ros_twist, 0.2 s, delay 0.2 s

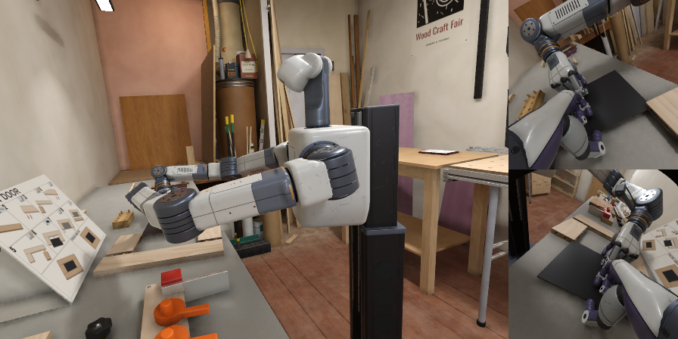R 611 -245 8, -23 5 -97, -20 97 10, 17, tips 17 23 108, 17 67 107, 6 43 74, -10 40 66, -21 39 59. L 589 -133 8, -18 -16 -97, -25 96 -11, 18, tips 18 -22 109, 17 -67 108, 6 -43 74, -10 -41 66, -21 -39 60. Base. Camera 210 778 386, 5 -98 -18, -100 -3 -8

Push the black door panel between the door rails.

right_twist: {linear: {x: -0.023, y: 0.094, z: -0.004}, angular: {x: 0.00, y: 0.00, z: 0.00}}
right_gripper: {position: 0.001}
right_thumb: {thumb_x: 0.000, thumb_y: 0.000, thumb_z: 0.000}
right_index: {index_x: 0.000, index_y: 0.000, index_z: 0.000}
right_middle: {middle_x: 0.000, middle_y: 0.000, middle_z: 0.000}
right_ring: {ring_x: 0.000, ring_y: 0.000, ring_z: 0.000}
right_little: {little_x: 0.000, little_y: 0.000, little_z: 0.000}
left_twist: {linear: {x: -0.020, y: 0.094, z: 0.001}, angular: {x: 0.00, y: 0.00, z: 0.00}}
left_gripper: {position: 0.003}
left_thumb: {thumb_x: -0.006, thumb_y: -0.005, thumb_z: 0.000}
left_index: {index_x: 0.000, index_y: 0.000, index_z: 0.000}
left_middle: {middle_x: 0.000, middle_y: 0.000, middle_z: 0.000}
left_ring: {ring_x: 0.000, ring_y: 0.000, ring_z: 0.000}
left_little: {little_x: 0.000, little_y: 0.000, little_z: 0.000}
cmd_vel: {linear: {x: 0.000, y: 0.000}, angular: {z: 0.00}}
